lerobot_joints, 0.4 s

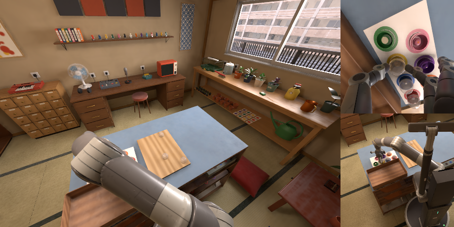R joints -57 55 -23 76 6 62 28, 550 454 66, 2 0 -100, 97 -26 2, 39, tips 0 -32 176, 30 109 169, 0 30 178, -30 108 169. Torso joints 791. Base. Camera 24 135 854, 77 -20 -61, -25 -97 0
{"j1.pos": -57.1, "j2.pos": 55.4, "j3.pos": -23.1, "j4.pos": 75.6, "j5.pos": 6.3, "j6.pos": 61.8, "j7.pos": 27.7, "grip.pos": 26, "thumb_x.pos": 0.0, "thumb_y.pos": -32.2, "thumb_z.pos": 176.3, "index_x.pos": 30.3, "index_y.pos": 108.5, "index_z.pos": 169.2, "middle_x.pos": 0.0, "middle_y.pos": 30.3, "middle_z.pos": 177.9, "ring_x.pos": -30.3, "ring_y.pos": 108.4, "ring_z.pos": 169.3, "t1.pos": 791.5, "forward.pos": 0.0, "left.pos": 0.0, "turn_left.pos": 0.0}

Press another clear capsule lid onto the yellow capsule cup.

{"j1.pos": -57.0, "j2.pos": 55.7, "j3.pos": -23.0, "j4.pos": 75.5, "j5.pos": 6.4, "j6.pos": 61.7, "j7.pos": 27.8, "grip.pos": 32, "thumb_x.pos": 0.0, "thumb_y.pos": -37.6, "thumb_z.pos": 176.4, "index_x.pos": 30.3, "index_y.pos": 108.2, "index_z.pos": 169.4, "middle_x.pos": 0.0, "middle_y.pos": 35.0, "middle_z.pos": 178.2, "ring_x.pos": -30.3, "ring_y.pos": 108.1, "ring_z.pos": 169.5, "t1.pos": 791.4, "forward.pos": 0.0, "left.pos": 0.0, "turn_left.pos": 0.0}
